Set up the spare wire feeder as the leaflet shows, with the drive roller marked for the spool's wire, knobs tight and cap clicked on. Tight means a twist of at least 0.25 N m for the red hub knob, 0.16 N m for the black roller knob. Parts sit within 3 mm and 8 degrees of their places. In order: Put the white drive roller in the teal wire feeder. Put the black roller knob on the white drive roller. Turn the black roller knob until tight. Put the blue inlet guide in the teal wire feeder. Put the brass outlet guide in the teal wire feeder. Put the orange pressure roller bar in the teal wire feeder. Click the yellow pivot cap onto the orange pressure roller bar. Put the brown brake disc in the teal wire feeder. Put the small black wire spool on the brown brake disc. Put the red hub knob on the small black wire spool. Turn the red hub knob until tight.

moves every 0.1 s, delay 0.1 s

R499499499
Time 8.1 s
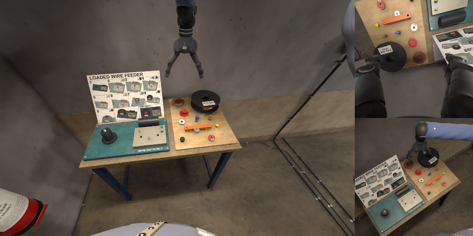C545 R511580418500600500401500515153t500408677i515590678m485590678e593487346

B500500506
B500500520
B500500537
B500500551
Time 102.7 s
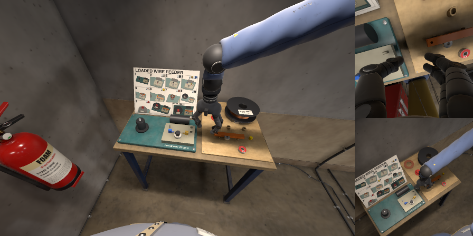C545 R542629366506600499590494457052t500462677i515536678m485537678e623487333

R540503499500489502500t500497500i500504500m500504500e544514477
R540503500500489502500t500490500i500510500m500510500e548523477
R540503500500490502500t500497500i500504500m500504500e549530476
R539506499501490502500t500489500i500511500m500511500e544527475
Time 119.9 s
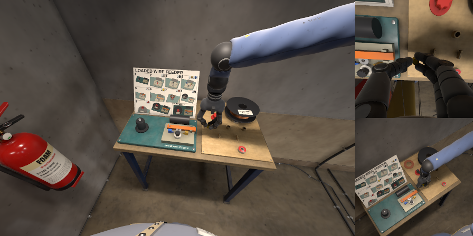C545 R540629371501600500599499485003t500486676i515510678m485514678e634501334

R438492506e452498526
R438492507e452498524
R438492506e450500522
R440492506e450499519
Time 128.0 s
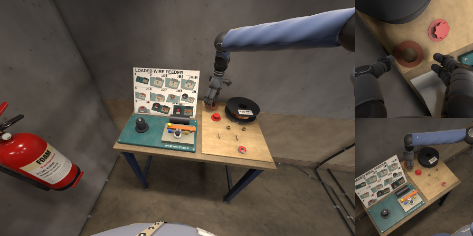C545 R562635432499600498434498425100t500438677i515560678m485560678e622516347

R497509500
R497505499
R498502499500500500500
hold
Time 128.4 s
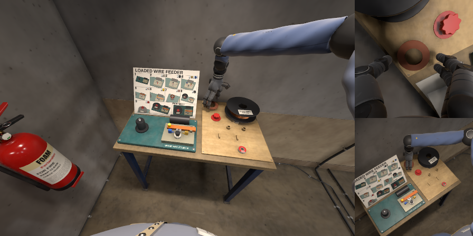C545 R563640434500600500431500427110t500433677i515565678m485565678e621520348

hold
hold
hold
R500507500501499500500
R501514500
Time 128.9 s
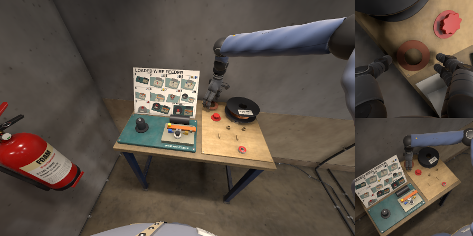C545 R563640434500600499431499428110t500433677i515565678m485565678e621520348

R501514500
R499507500
hold
R499499499
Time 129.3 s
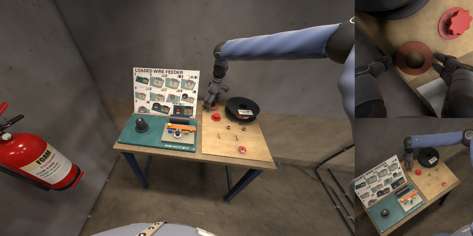C545 R563646434500600500432500427110t500433677i515565678m485565678e621523349

hold
Rt500509500i500496500m500495500
R499499499
Rt500506500i500496500m500495500
Rt500501500i500495500m500495500
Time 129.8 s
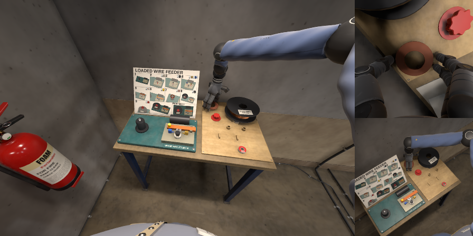C545 R563646435500600500432500427100t500440677i515562678m485562678e621523349

Rt500499500m500495500
Rt500501500i500495500m500495500
Rt500502500i500495500m500495500
Rt500503500i500495500m500495500
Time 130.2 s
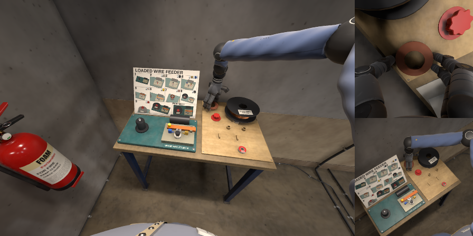C545 R563646434500600500432500427094t500441677i515558678m485556678e621523349

Rt500503500i500495500m500495500
Rt500498500i500499500m500501500
Rt500504500i500497500m500497500
Rt500511500i500493500m500492500
Rt500516499i500490499m500488499
Rt500514499i500490499
Rt500515499i500488499m500487499
R499493498
R498483497
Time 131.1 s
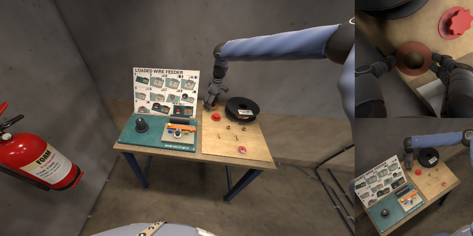C545 R563646434500600500432500427087t500443677i515553678m485552678e621523349

R494475487500502499500
R487473470500505499500e510484490
R481474456500507500500e517484486
R478477447500508500500e517486486
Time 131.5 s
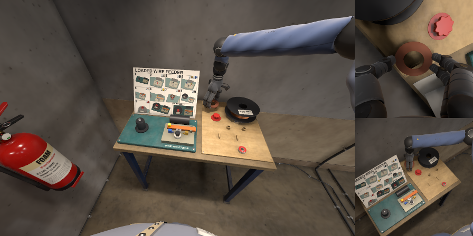C545 R561638428500600501429501429087t500443677i515553678m485552678e624518346

R475480445499509500500e509476487
R470482445499509500500e502476490
R463481450499509500500e497484496
R456484456498509500500e490493503
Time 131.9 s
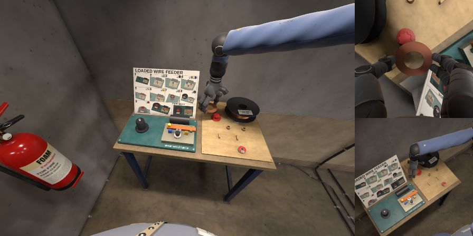C545 R550629406501600502421502439087t500443677i515553678m485552678e629508340

R449486464498508500500e476490510
R444488471498508500500e462479512
R440489478499509501500e457481514
R437491483499509501500e456493517
